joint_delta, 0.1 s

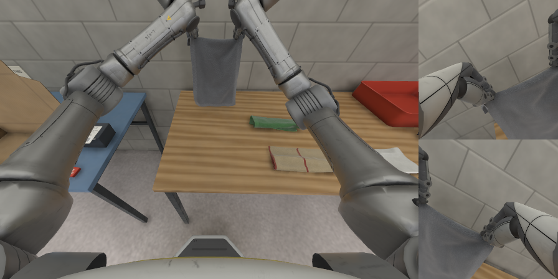R joints 75 25 -27 77 23 -79 44, 870 -119 396, 42 12 -90, 91 -5 42, 0, tips 18 47 133, 26 53 135, 4 55 137, -11 51 131. L joints 82 31 -44 75 34 -71 55, 875 65 397, 41 -15 -90, -91 0 -42, 0, tips 18 -49 134, 25 -56 136, 6 -59 135, -11 -51 131. Torso joints 658. Base. Head 0 49. Camera 136 0 553, 66 0 -75, 0 -100 0

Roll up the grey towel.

R516486496460504525495500t504530484i493480490m502486492r500500500 L504501501476502510491500t504469482i496520490m500510495r500499500 B490500493
